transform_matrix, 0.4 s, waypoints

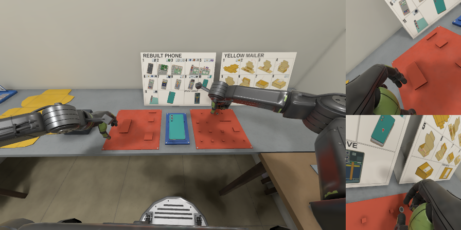R 576 -225 30, 1 -1 -100, 75 -66 2, 11, tips 18 29 106, 18 65 108, 7 44 74, -10 40 66, -21 39 60. L 402 289 62, 0 -1 -100, -100 -4 0, 54, tips 15 -13 125, 23 -82 126, 7 -81 125, -10 -41 66, -22 -39 60. Base. Camera 102 3 486, 69 2 -73, 3 -100 0
right matrix: 0.659 0.752 0.014 0.576 0.752 -0.659 -0.013 -0.225 0.000 0.019 -1.000 0.030; gripper: 0.011; thumb: 0.018 0.029 0.106; index: 0.018 0.065 0.108; middle: 0.007 0.044 0.074; ring: -0.010 0.040 0.066; little: -0.021 0.039 0.060
left matrix: 0.042 -0.999 0.001 0.402 -0.999 -0.042 -0.006 0.289 0.006 -0.001 -1.000 0.062; gripper: 0.054; thumb: 0.015 -0.013 0.125; index: 0.023 -0.082 0.126; middle: 0.007 -0.081 0.125; ring: -0.010 -0.041 0.066; little: -0.022 -0.039 0.060
base: 0.000 0.000 0.000

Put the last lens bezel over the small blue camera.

right matrix: 0.652 0.758 0.022 0.580 0.758 -0.652 -0.012 -0.245 0.005 0.025 -1.000 0.028; gripper: 0.010; index: 0.018 0.064 0.108; little: -0.022 0.039 0.059
left matrix: 0.042 -0.999 0.000 0.402 -0.999 -0.042 -0.006 0.289 0.006 0.000 -1.000 0.062; index: 0.023 -0.081 0.126; middle: 0.007 -0.082 0.125; little: -0.021 -0.039 0.060
